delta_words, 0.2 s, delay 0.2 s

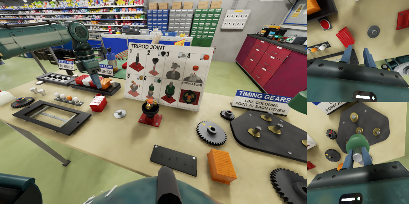R 537 178 269, 0 100 1, 89 0 -46, 25. L -270 245 435, 1 100 0, 69 -1 -72, 35. Base. Camera 421, 0 63 77, 100 0 0

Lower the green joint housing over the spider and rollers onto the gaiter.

R right 1 up 3 near 3 tipaway 0 close 8 L right 1 up 2 near 2 tipaway 0 B507508509
